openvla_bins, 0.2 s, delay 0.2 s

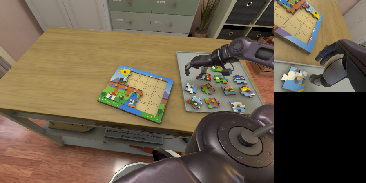R 250 -73 604, -1 57 82, -84 -45 31, 30, tips 13 18 105, 20 61 106, 5 61 105, -8 34 55, -18 33 50. Base. Head -34 55. Camera 533, 0 -57 -82

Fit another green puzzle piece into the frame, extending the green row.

147 126 130 128 146 152 96 128 128 128 128 128 128 128 128 128 128 128 128 128 128 128 128 128 128 128 128
